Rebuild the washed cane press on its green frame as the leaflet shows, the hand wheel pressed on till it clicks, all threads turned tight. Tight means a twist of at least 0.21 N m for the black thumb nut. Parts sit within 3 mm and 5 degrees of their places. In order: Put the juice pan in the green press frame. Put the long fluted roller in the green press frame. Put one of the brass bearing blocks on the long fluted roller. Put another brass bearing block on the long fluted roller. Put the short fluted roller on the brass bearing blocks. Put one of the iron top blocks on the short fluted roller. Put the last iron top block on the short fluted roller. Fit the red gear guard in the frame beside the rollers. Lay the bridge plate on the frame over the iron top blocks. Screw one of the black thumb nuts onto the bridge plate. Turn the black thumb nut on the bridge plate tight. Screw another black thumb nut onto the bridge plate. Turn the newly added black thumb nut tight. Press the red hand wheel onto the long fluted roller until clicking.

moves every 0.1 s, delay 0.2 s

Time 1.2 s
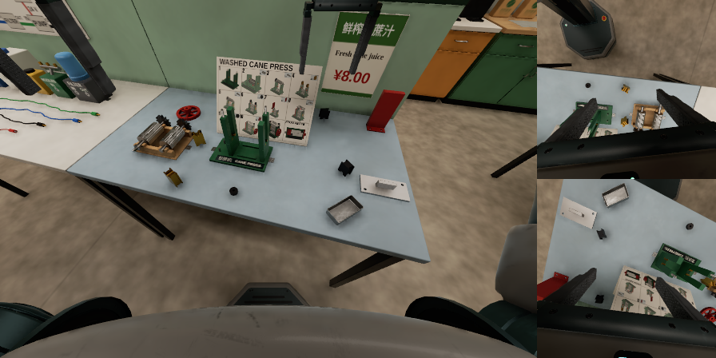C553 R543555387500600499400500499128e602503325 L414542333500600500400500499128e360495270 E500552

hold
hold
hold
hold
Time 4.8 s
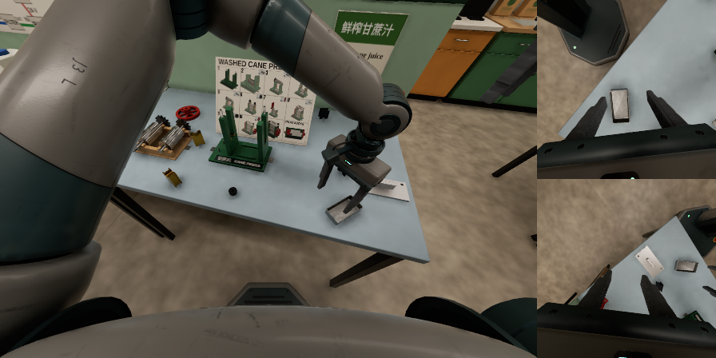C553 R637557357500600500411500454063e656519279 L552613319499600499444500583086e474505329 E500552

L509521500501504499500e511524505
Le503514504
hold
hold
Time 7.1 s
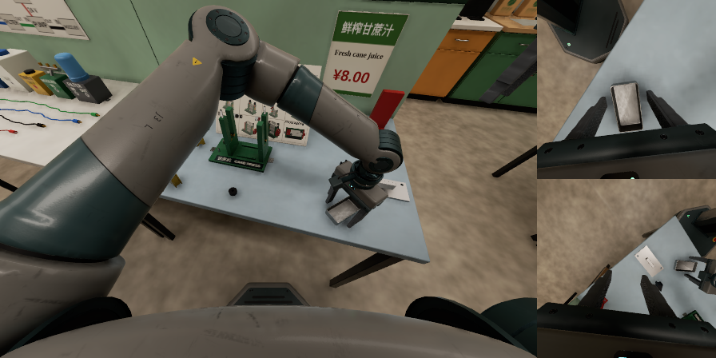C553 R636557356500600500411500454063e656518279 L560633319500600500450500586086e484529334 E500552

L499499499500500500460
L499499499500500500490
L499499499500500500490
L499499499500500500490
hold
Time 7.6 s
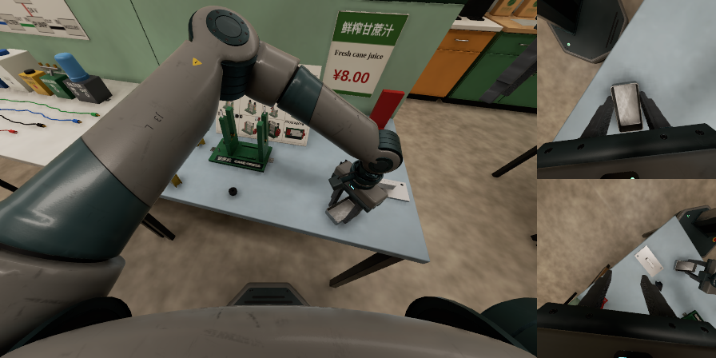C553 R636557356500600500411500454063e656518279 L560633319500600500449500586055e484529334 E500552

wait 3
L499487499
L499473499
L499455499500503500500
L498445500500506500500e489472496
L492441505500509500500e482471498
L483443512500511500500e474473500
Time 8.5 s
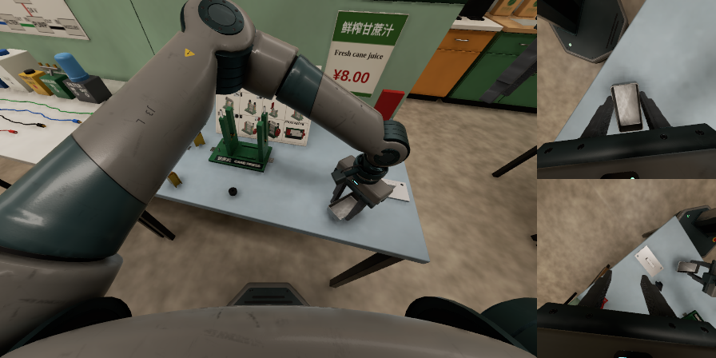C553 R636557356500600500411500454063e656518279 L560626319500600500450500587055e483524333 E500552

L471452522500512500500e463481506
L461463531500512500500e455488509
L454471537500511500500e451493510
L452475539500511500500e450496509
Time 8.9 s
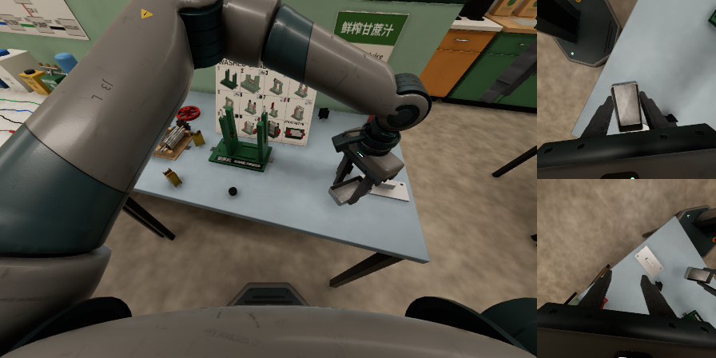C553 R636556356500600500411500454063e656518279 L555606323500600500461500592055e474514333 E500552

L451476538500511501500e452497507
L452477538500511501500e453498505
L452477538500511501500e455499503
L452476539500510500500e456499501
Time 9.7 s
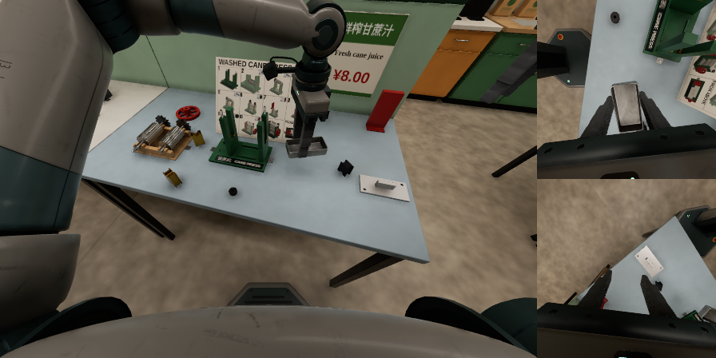C553 R636557356500600500411500454063e657519279 L523589350500600499487501599055e439511337 E500552

L452476538500511501500e470500495
L452476539500511500500e472500495
L452476539501511500500e475500495
L452476539501511500500e479501496
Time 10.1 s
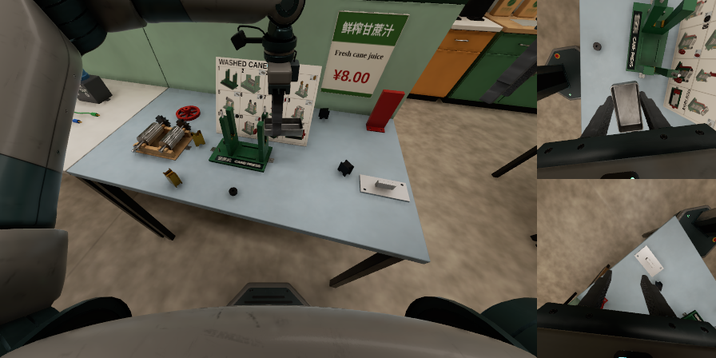C553 R636557356500600500411500454063e657519279 L506581364500600500501500600055e426512336 E500552

L451476538501511500500e481502496
L453479537501510500500e486503498
L459493532501510500500e488508500
L468510525501508501500e492513503
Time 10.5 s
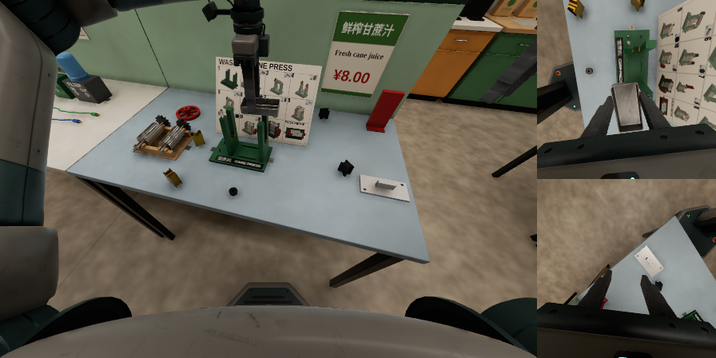C553 R637556356500600500411500454063e657519278 L490573378500600499514501599055e417512333 E500552

L480523515501506501500e493517504
L490527506e496516505
L496519500500501500500
L499509499
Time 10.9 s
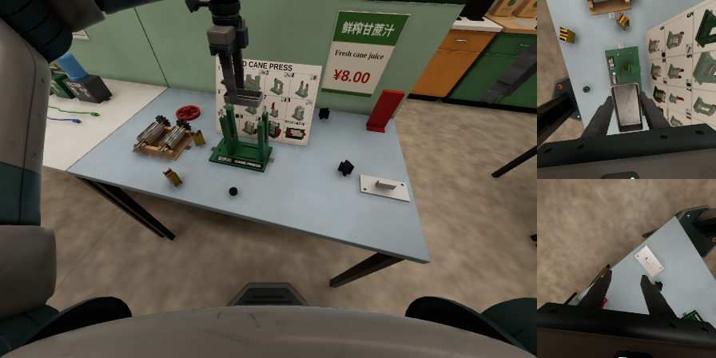C553 R637556356500600500411500454063e657519278 L478574388500600500524500597055e413515333 E500552

hold
hold
hold
L498507500
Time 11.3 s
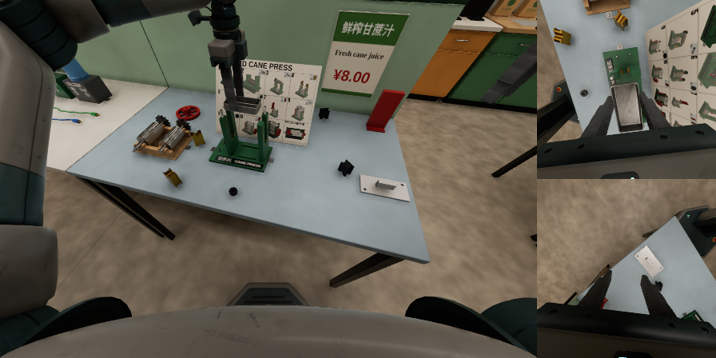C553 R637556356500600500411500454063e657519278 L477580388500600500525500597055e412518334 E500552

L498517500
L498531500
L498541500
L498549499e497526506
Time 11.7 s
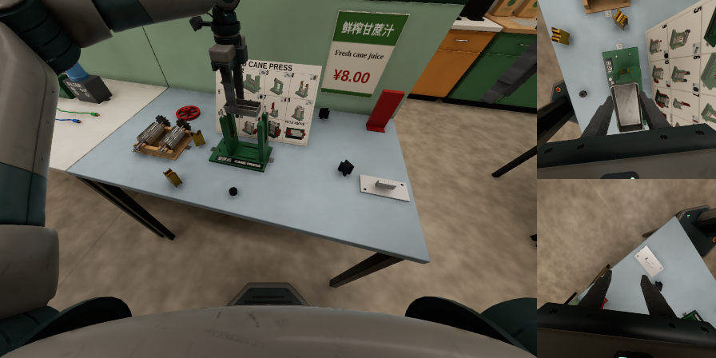C553 R637556356500600500411500454063e657519278 L477583389500600500525500597055e411519335 E500552

L499551499e497525505
L499552498e499527506
L499552498e498529505
L499552499e500529505
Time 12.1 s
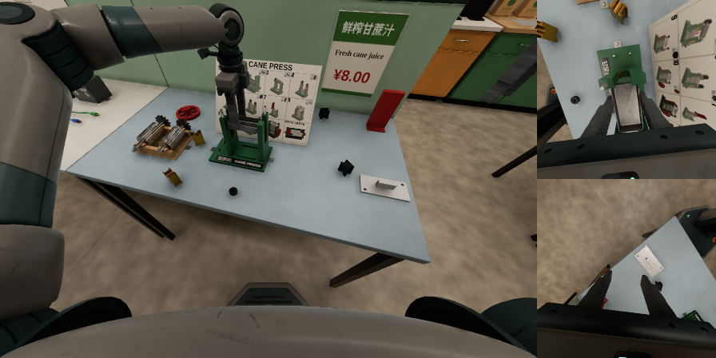C553 R637556356500600500411500454063e657519278 L477600389500600500525500597055e410527336 E500552

L499551499
L499546499
L499539499
L499529499501500499500
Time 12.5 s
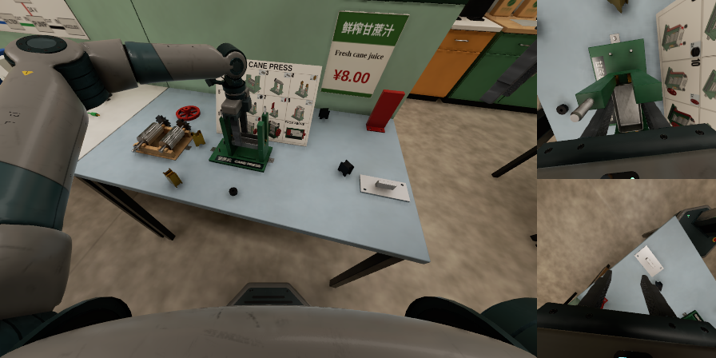C553 R637557356500600500411500454063e657519278 L477619389500600500525501597055e410537338 E500552

L499520499
L499511498
hold
hold
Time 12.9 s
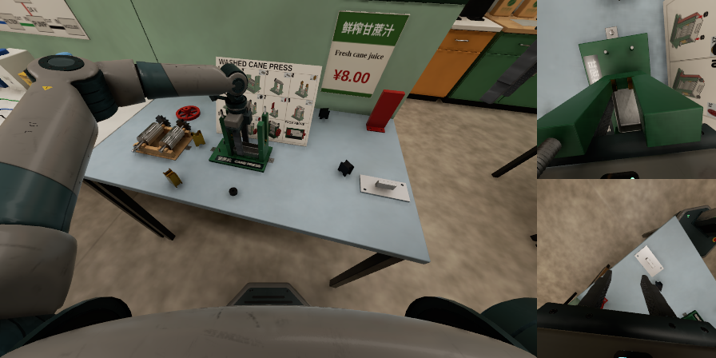C553 R637557356500600500411500454063e657519278 L477629389500600500525500597055e409544339 E500552

hold
L499499499500500500518
hold
hold
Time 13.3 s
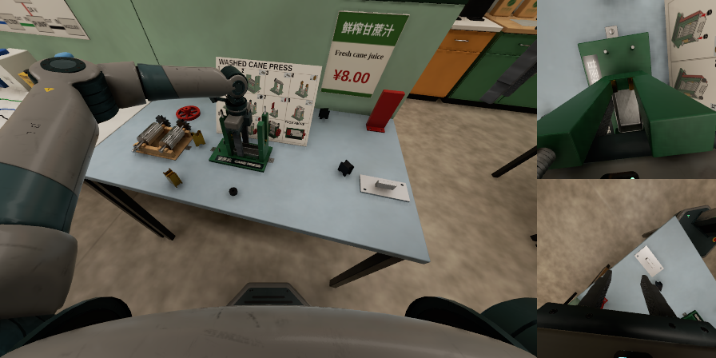C553 R637557356500600500411500454063e657519278 L477630389500600500525500597056e409545339 E500552

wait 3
R487510500 L499487499
R473522502 L500474499e502484499
R460534504 L500463500
R453539505e495505514 L499459499500499500500
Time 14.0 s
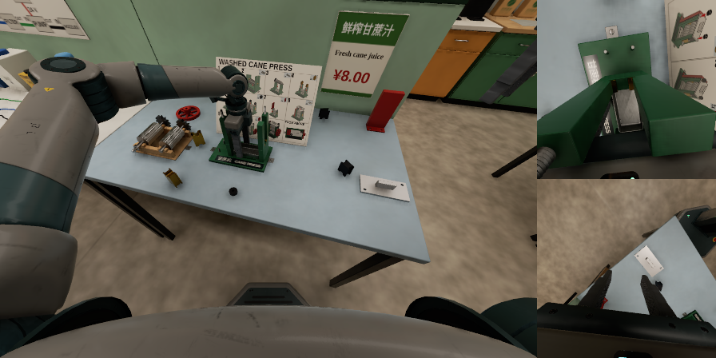C553 R636557356500600500411500454063e657519278 L477629389500600500525500597073e409545339 E500552

R449543505e493504518 L499453499500495500500
R447544505e491503521 L499446499500490500503
R447545505 L499439499500486500500
R448545506 L499435499499484500500
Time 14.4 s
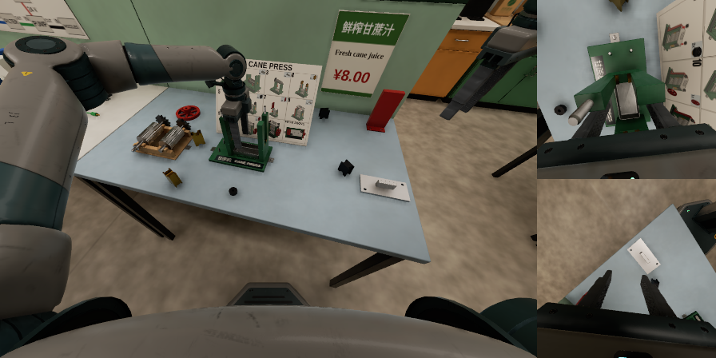C553 R621570358500600500411500454063e656521282 L477615389500600501524499597073e409536338 E500552

R448545506 L499434498500484500500e508465494
R447545506 L499434499500484500500
R447545506 L495435499500482500500
R448545506e477506536 L490437500500481500503
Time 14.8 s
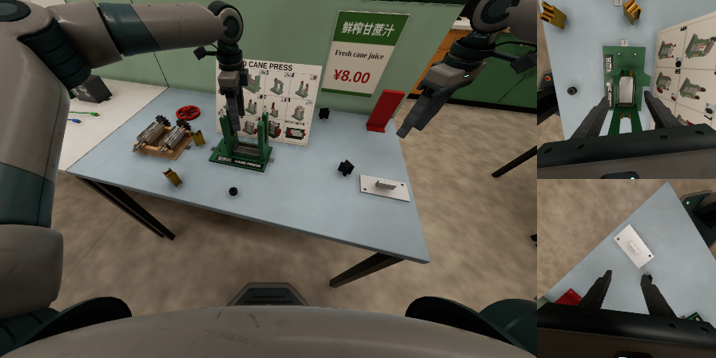C553 R603587360501600500411500454063e652523291 L477594389500600500506500600076e410525336 E500552

R449546506 L481445502500479500500
R453546505 L472457504500478500500
R465542503 L460474506499477500500e487489490
R480535502 L451489509500478500500e479496490
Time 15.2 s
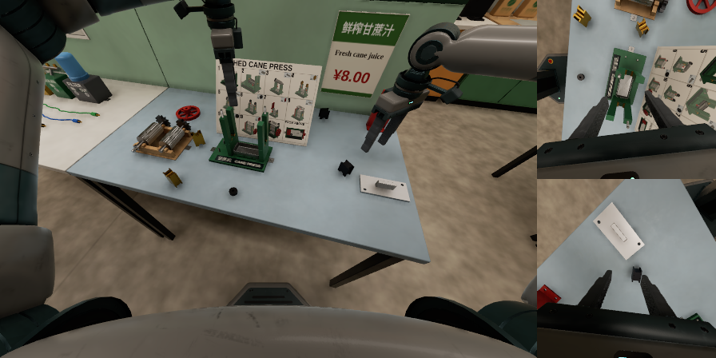C553 R585603363501600500411500455063e645525303 L474572389500600501483499599079e411513332 E500552

R491522500 L444504510500479500500e473504491
R497510499 L441514510500480500500e470511492
L439522510500481500500e470516493
L439525511500482500503e472518493
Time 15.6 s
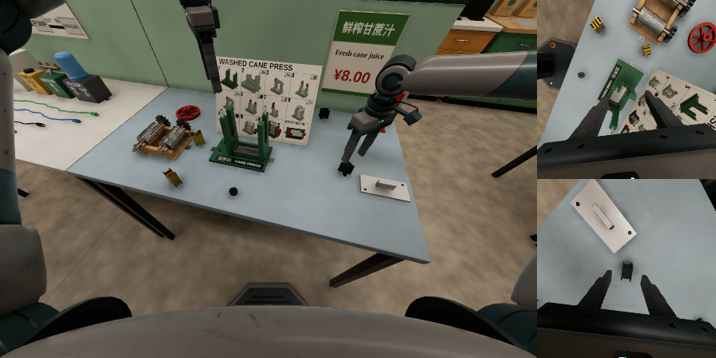C553 R577616363500600500411500454063e640529310 L459567392500600500457500590079e403510328 E500552

L440526511500483501500e474518492
L441526510500483501500e477518494
L441526510500483501500e479518494
L440526511501482500500e480518494
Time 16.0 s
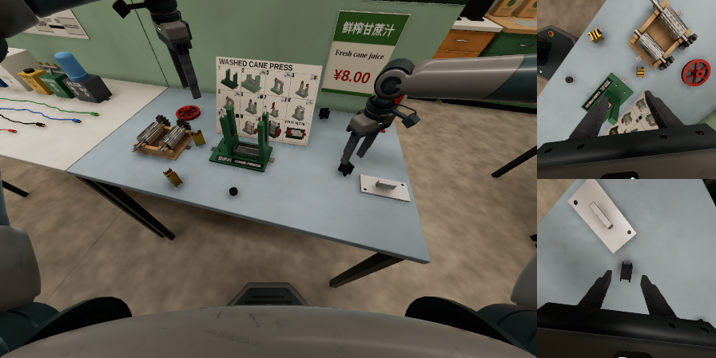C553 R577617363500600500411500454063e640530310 L438575396500600500438500579079e393515324 E500552

L440526511501482500500
L440526510500482500500
L441525510500483501500
L441525510500483501500
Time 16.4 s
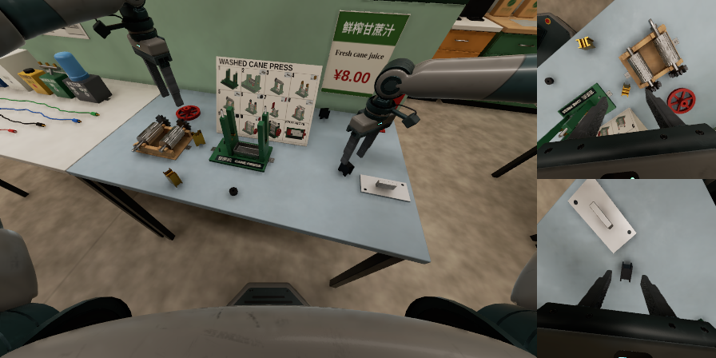C553 R577617363500600500411500454063e640530310 L418584400500600500423500564082e384521321 E500552

L441526511501483501500e495518502
L441526511501483501500e499518504
L443527510501483501500e502520507
L447529509501483501500e505523509
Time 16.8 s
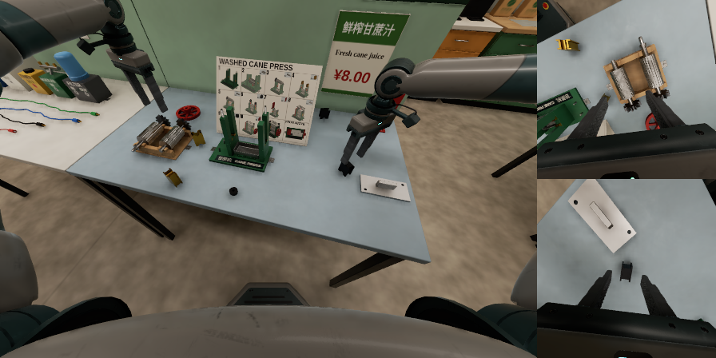C553 R577617363500600500411500454063e641530310 L397594404500600500411500546082e380528320 E500552

L462530506500487501500e508522510
L478529503500491500500
L492519501
hold
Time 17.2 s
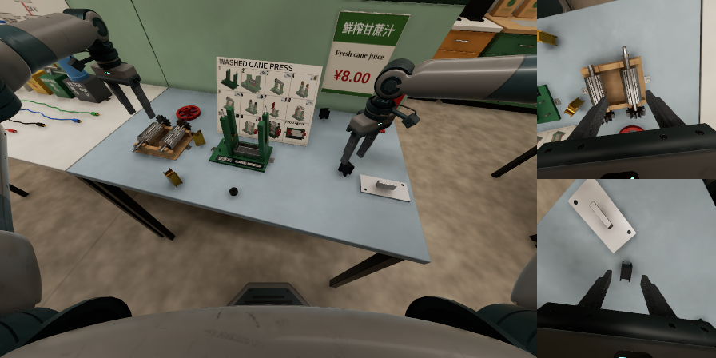C553 R577617363500600500411500454063e641530310 L378604408500600500404500528082e381535322 E500552

R500499499 L501501499501500501500
L501499498
hold
hold
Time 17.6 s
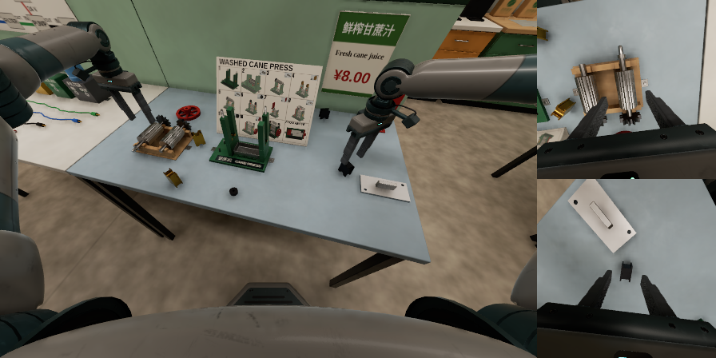C553 R577617363500600500411500454063e641530310 L376609408500600500403500524082e381538323 E500552

hold
hold
R501500499 L502499498
R502500499 L503498498
hold
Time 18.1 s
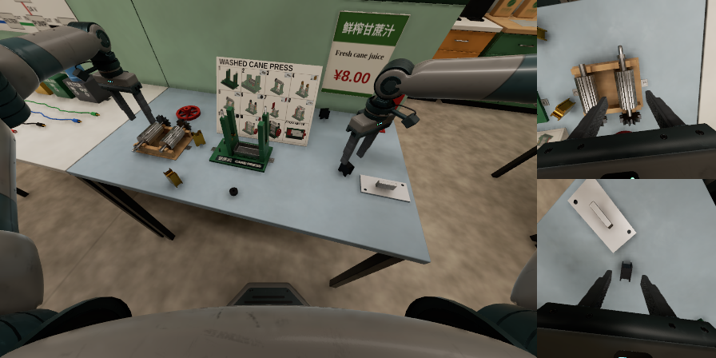C553 R577617363500600500411500454063e640530310 L376609408500600500403500524082e380538322 E500552

hold
hold
hold
L499510500
L499520501500501500500
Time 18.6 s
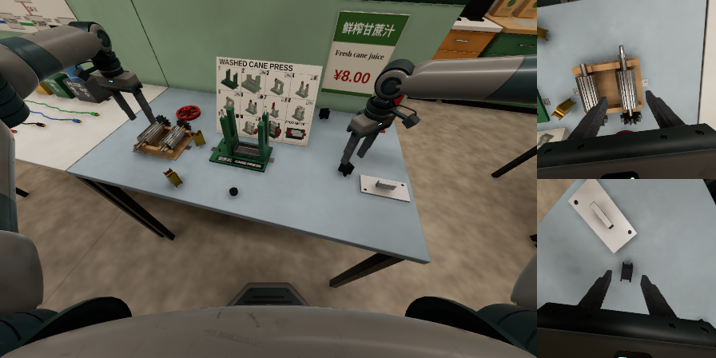C553 R577617364500600500411500454063e641530310 L377609408500600500403500524082e380538322 E500552

L499529501
L500530500
L500530499
L500529499
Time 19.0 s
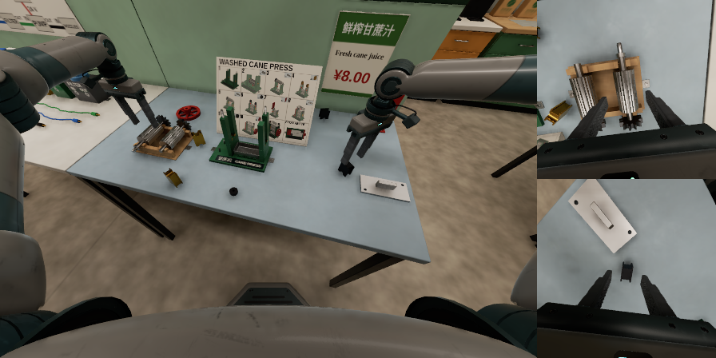C553 R577617364500600500411500454063e641530310 L376616409500600500403500525082e381541323 E500552

L500526498
L500523499e507513505
L501514498e506506505
Le505504504
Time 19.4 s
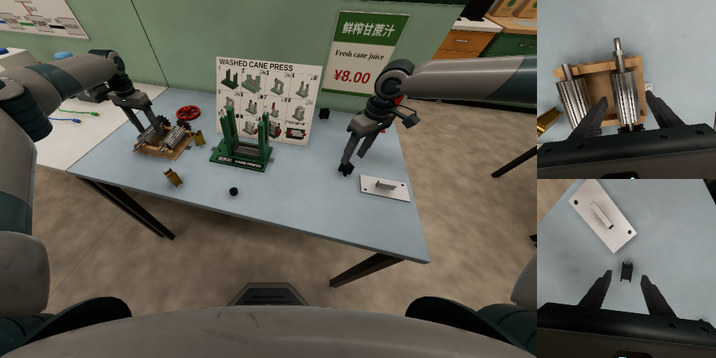C553 R577617364500600500411500454063e641530310 L376627409500600500403500525082e381547324 E500552

L501500498
L500499498500500500460
L500499498500500500460
L500499499500500500460
